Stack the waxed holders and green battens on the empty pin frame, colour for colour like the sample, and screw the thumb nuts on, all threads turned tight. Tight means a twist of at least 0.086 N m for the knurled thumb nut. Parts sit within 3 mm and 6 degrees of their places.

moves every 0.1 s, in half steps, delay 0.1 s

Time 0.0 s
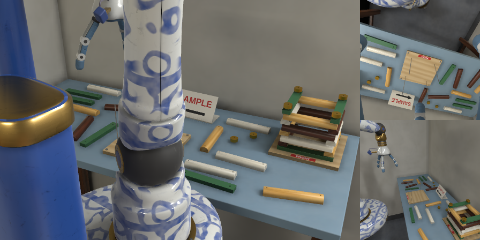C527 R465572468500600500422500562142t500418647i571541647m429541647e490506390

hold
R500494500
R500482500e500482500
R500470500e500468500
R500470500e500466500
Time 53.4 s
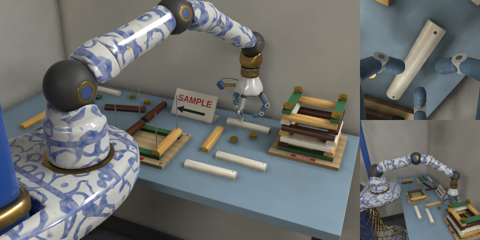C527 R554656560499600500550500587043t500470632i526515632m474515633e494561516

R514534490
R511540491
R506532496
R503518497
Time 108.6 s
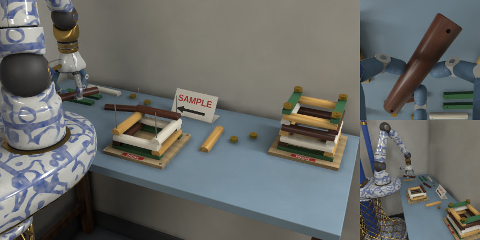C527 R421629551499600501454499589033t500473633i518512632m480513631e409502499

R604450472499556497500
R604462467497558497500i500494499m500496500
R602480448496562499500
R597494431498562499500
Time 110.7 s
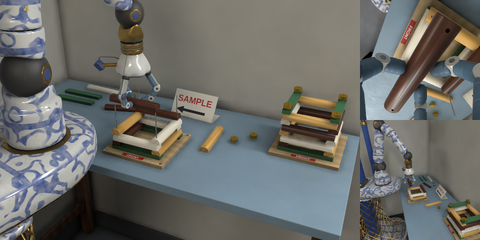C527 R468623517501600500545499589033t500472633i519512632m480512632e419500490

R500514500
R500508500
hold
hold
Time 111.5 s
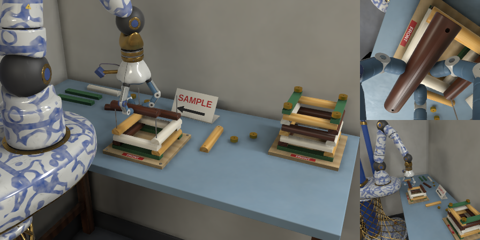C527 R468629517501600500545500589033t500472633i519512632m480512632e421502497

R500560500
R500560500
R500550500
R500536500
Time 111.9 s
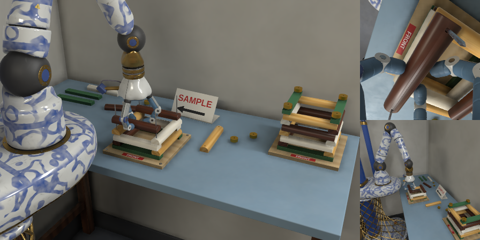C527 R468640517501600499545500589033t500472633i519512632m480512632e427506506

R500522500t500505498i499497499m499497499
Rt500502500i500499500m500499500
Rt500499500i501500500m499500500
R500500500i502501500m499501500
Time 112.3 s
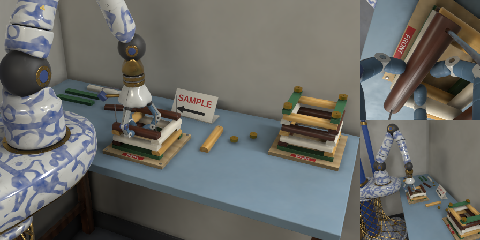C527 R468644517501600500545500589034t500471633i519512632m480512632e431509509

Rt500498499i502501500m498501500
Rt500498500i503501500m497501500
Rt500495501i507503500m494503500
Rt500497501i507503500
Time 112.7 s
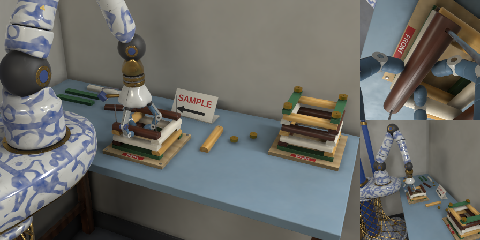C527 R468645517501600500545500589041t500468633i522514632m476514632e432509509

Rt500499499
Rt500501499
hold
Rt500501500m499500501
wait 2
R500478500i499499500m501499500
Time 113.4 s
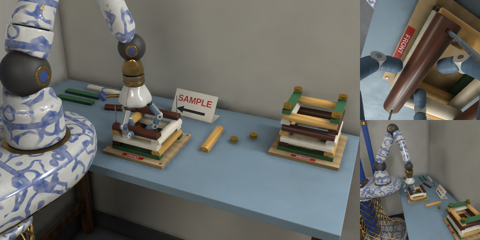C527 R468645517501600500545500589048t500468633i527516632m472516633e432509509

R500452500t500503499i496498498m504498498
R497420501t500502500i498499500m502499500
R497400509t500501500i499499500m501499500
R489404539499496502500t500502499i497498499m503498499
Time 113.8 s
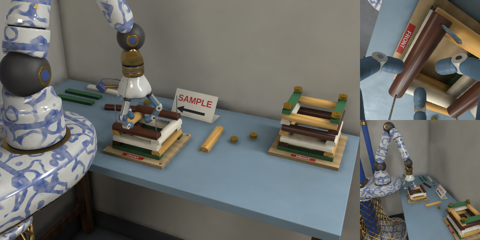C527 R468632517501600500545499589043t500470632i525515632m474515632e421502496

R480426571497492501500t500498501i500500501m501500500
R474458603497488501500t500501500i497499499m503498499
R469486618500488500500i502501501m499501501
R465504625502486501500t500501500e481522582
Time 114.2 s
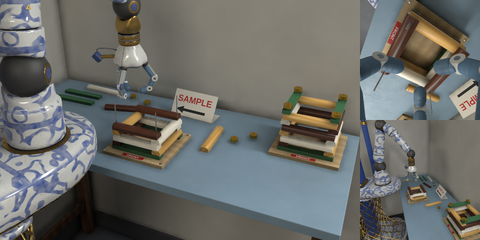C527 R464619530501600500541500591041t500469633i524514632m476514632e417501493

R463512623501486503500i502501501m498501501e481530589
R467530618501486503500
R468548614502488501500
R470564608502488501500
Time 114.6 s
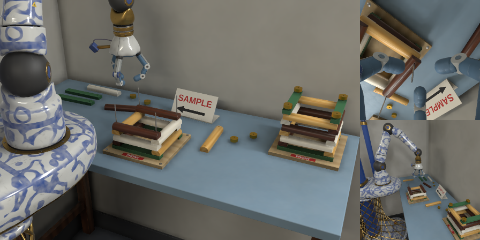C527 R457623559501600499530501595042t500470633i525515633m475514633e413510517

R470574602504488501500
R473578599504488501500
R472578598504490501500
R473580592504490501500
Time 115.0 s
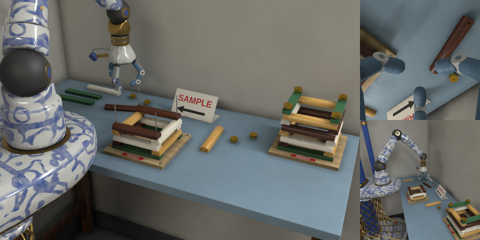C527 R451639581500600499522501597043t500470633i525515633m475514633e413524535

R478578579504492501500
R485566550502494501500
R493550521
R496530507
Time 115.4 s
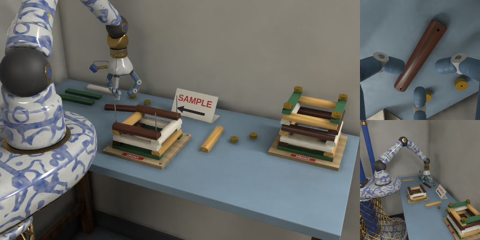C527 R447653595500600499517501598043t500470633i525515633m475514633e414536545

R499510502
hold
hold
R507512498
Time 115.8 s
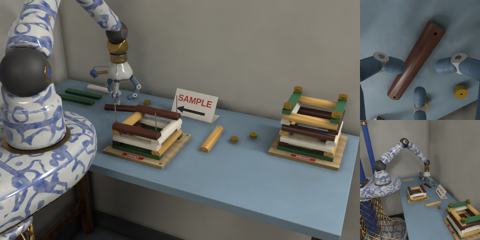C527 R447656595500600500517500598043t500470633i525515633m475514633e414537546

R513524498
R515530499502498501500
R513528498e507520511
R507524498e501518511
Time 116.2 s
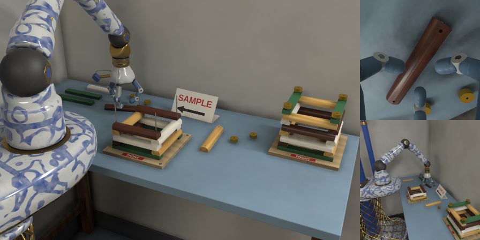C527 R450661595500600500517500599043t500470633i525515633m475514633e417541548

R502520501e501514509
Re503508505
hold
hold
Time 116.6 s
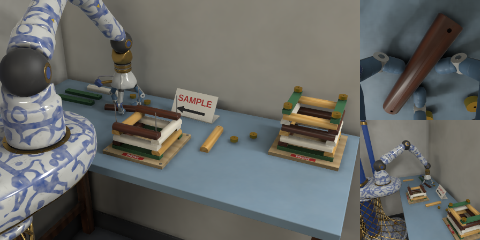C527 R450664595500600500517500599042t500470633i525515633m475514632e417543549

hold
Rt500506500i496498500m504498500
hold
Rt500501500i496497500m504498500
Ri496497500m499500500
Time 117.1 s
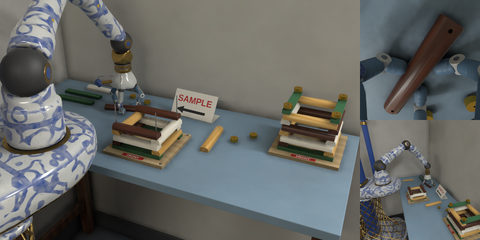C527 R450664595500600500517500599037t500473633i523514633m477514633e417542549

Ri496496500
Rt500502499i499499499m502498499
Rt500504498i497498498m506496498
Rt500506497i496497497m507496497
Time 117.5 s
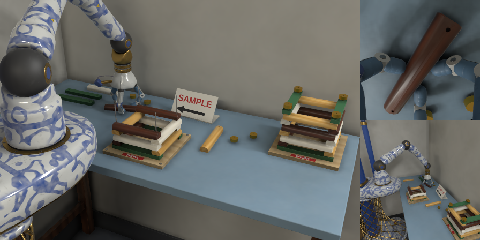C527 R450664595500600500517500599035t500472633i520513633m479513632e417542549

R500492500m504496498
R500478500t500506498i497496498
R501456498i498495498
R502430494498498499500t500505498m501496499
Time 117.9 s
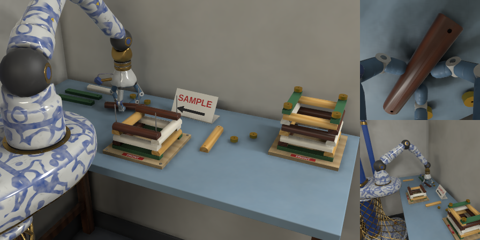C527 R450659595500600501516499599032t500473633i519513632m481513632e416539547

R507412479498490499500
R517404455500478500500i497496498m503496498
R525406437500470500500
R529408425497464501500
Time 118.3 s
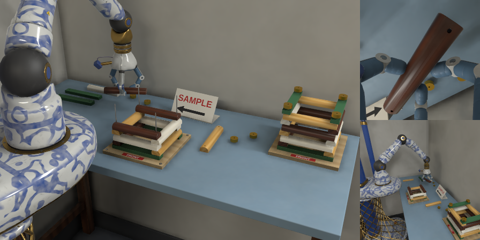C527 R453640586500600501503499600032t500473633i518513632m482513632e417524536

R530410423497462501500
R530410423498462499500
R533426414498458499500
R539452401497452501500
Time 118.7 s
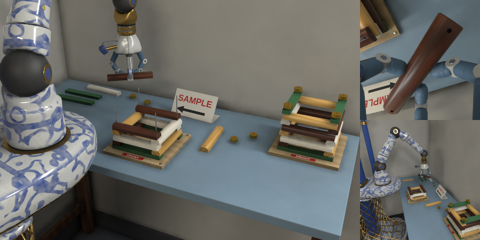C527 R459623572500600501478499598031t500473633i518513632m482513632e419513522

R544476392497448501500
R546490387498446499500
R544498386498444499500
R545500384498444499500
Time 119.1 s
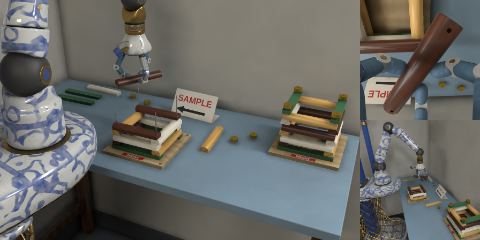C527 R468619549500600501443499582031t500473633i518513632m482513632e422505505

R543500390498446499500
R541500396496448499500
R535500415496458499500
R523500442498470499500
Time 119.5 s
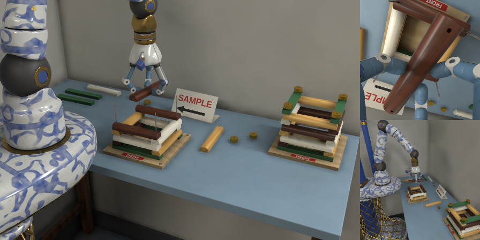C527 R477619524500600501415500552031t500473633i518513632m482513632e425502492

R513500466498482499500
R506500481498492499500
R503500491
R503500497500498500500
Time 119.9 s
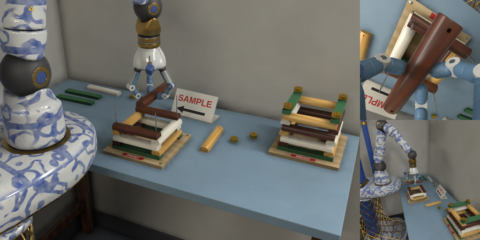C527 R479619519500600500410500545031t500473633i518513632m482513632e425501491

hold
hold
hold
R515504507
R530510512e518512534
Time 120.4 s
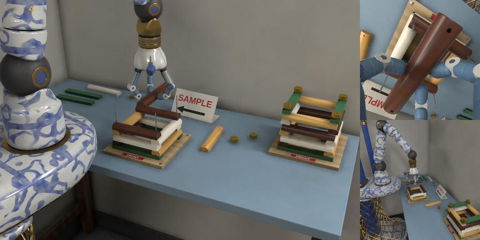C527 R479619519500600500410500544031t500473633i518513632m482513632e426502492

R539516515
R539518515
R527518507500502500500
R510518501
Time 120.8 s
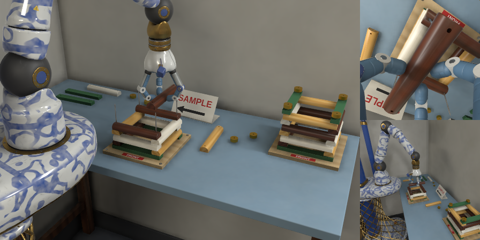C527 R486622522500600500410500544031t500473633i518513632m482513632e431505498

R500518500
R498514499
R500508500
Ri498495498m502495498
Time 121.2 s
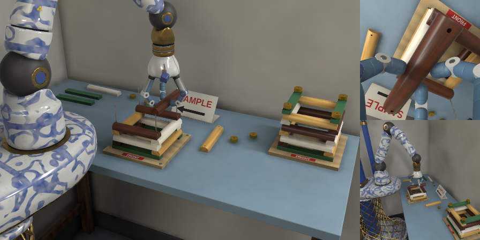C527 R488626522500600500410500545031t500473633i518513632m482513632e434506501

hold
hold
R500518500
R500538500
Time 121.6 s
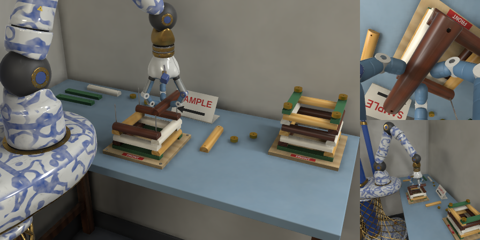C527 R488627522500600500410500545031t500472633i518512632m482512631e434507502

R500554500
R500558500
R500546500
R500528500t500504499i499496499m501496499
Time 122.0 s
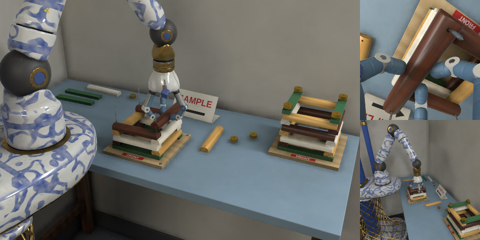C527 R488639522499600500410500545031t500472633i518512632m482512631e441511507

R500512500t500501500i500499500m500499500
Rt500499500i501500500m499500500
Rt500499500i501501500m499501500
Rt500498500i502501500m498501500
Rt500498500i503501500m497501500
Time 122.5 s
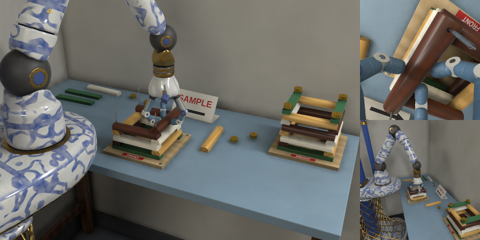C527 R488640522500600500410500545034t500471633i519513632m482513632e442512508

Rt500495500i507503500m493503500
Rt500496501i507503501m493503501
Rt500499500m494502501
Rt500501499i503501500
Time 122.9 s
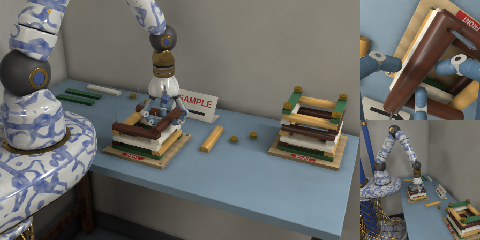C527 R488640522500600500410500545047t500466634i526516632m474516632e442512508

Ri502500500
hold
hold
R498480499t500501501i499499500m501499500
R498456499t500503500i496497499m504497499
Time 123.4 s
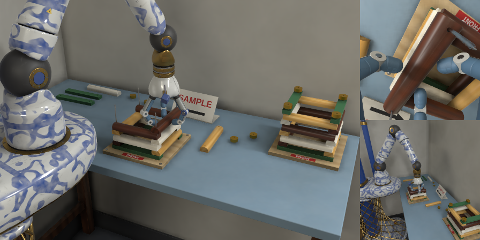C527 R488639522500600500410500545047t500468633i527516632m473516633e441511507

R496426505500498500500t500500501i500499500m500499500
R492408516500492500500t500502499i497498499m503498499
R475420544500480500500t500501500i500500501m500500501
R456446574501470498500t500500499i498499500m502499500
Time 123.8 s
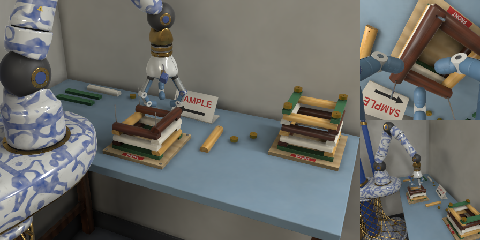C527 R485622527500600500408500538042t500470632i525514632m475514632e431505499

R444474597501462498500t500504499i496498499m504498499
R442492603502458501500t500501500i501501500m499501500e482504530
R440500604502456501500e485510539
R439504606503454499500
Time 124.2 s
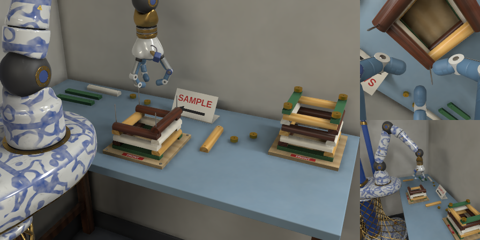C527 R473619548501600501400501509040t500472632i524514632m476514632e426505504

R438512604503456499500
R441522602504458499500t500499500
R441532601504458499500
R441540601503458497500
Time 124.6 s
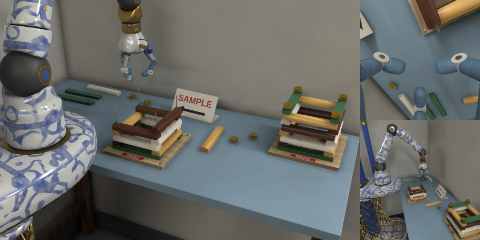C527 R462622568502600502402502481043t500471632i526515632m475515632e425508512

R444544599503460497500
R444544599503460497500e491544566
R444544597503458497500e487548565
R444544597503460497500e489554564
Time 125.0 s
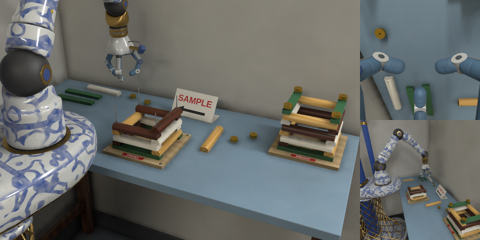C527 R450631589503600503412504452043t500470632i526515632m475515632e424517526

R444546597504460499500e490560562
R444546597505460497500
R444544597503460497500
R444544597503460497500
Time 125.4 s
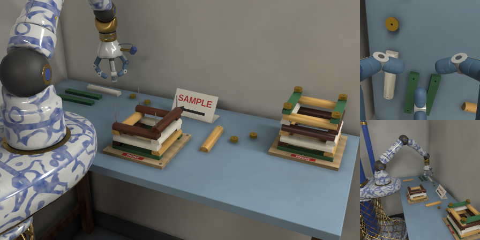C527 R436642613504600505433506426043t500470632i526515632m475515632e420534543

R449550590503462497500
R458550577503468497500
R473548550503480497500
R488542523503490499500
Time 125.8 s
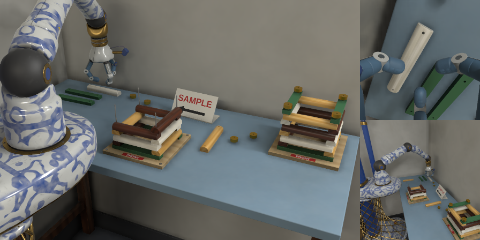C527 R428651628504600506451508413043t500470632i526515632m475515632e418548552

R498526506
hold
hold
hold
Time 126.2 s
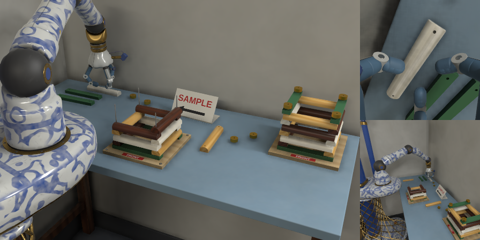C527 R427656630504600507453508412043t500470632i526515632m475515632e418554554

R502500501
R499502502
R494518506
R490536511
R491542509
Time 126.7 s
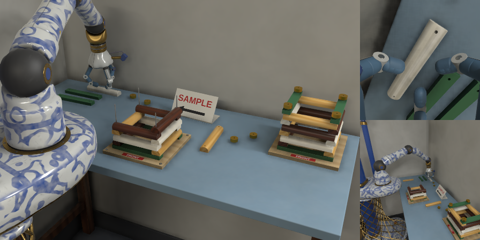C527 R426658630504600507453508412043t500470632i526515632m475515632e417558555

R494534504
R497518501
hold
hold
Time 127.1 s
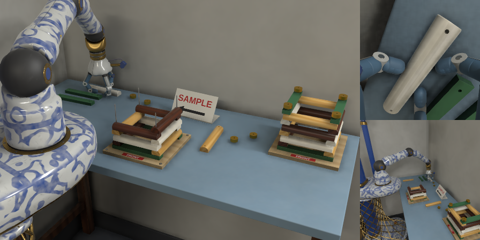C527 R425664632504600507453509412043t500470632i526515632m475515632e417561556

Rt500504500i498499500m502498500
Rt500506500i496498500m503497500
Rm504497500
Rt500499500i496497500m499500500
Ri496497500m499500500
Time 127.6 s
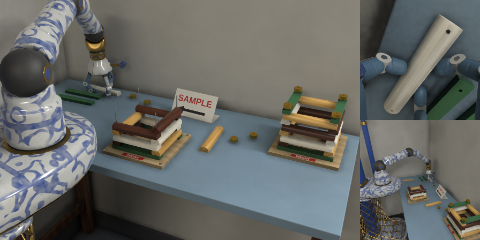C527 R425664632504600507453509412038t500473633i523514633m477514632e417561556

Ri496497500
Ri500499500
Rt500503499i499498499m503498499
Rt500506497i496497497m506496497
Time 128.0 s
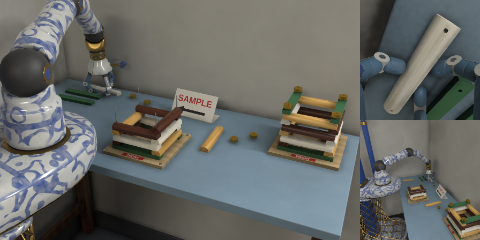C527 R425664632504600507453509412037t500472633i520513633m476514632e417561556

Rt500505498
R500498500t500505498i496496497m504497498
R500486500i497496498m502497499
R501468498t500505498
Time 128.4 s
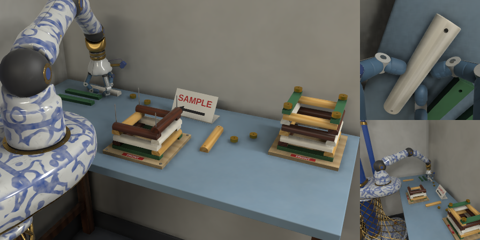C527 R425663632504600507453509412033t500473632i518513631m480513631e417560556

R502442494500502500500i498496499
R503424484500508500500e492438478
R512426451499522502500m500496499e492414466
R521440418499536502500
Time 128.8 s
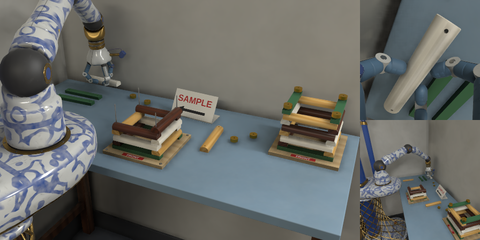C527 R426649627505600508446509416032t500473632i518513632m480513631e416547551

R528450398497546501500
R528456391496550501500i498496498m502498499
R528458389495550503500
R528460389497550501500
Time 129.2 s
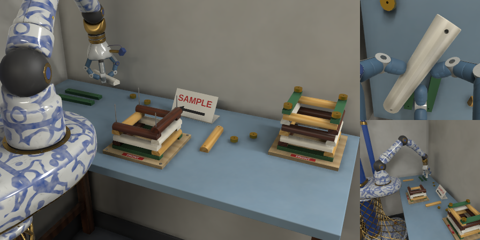C527 R431641607506600506424508436032t500473632i518513632m480513631e415531542

R528460389497550501500
R528460391496550501500t500506498i497496498m502496499
R530460392496550501500e489448431
R530460390496550501500
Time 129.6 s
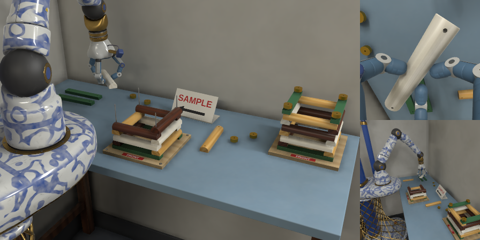C527 R438631581506600503404507472031t500473633i517512631m481513631e414513522

R528460389496548499500
R528460389496550499500
R528462389496550499500
R528466389496550499500
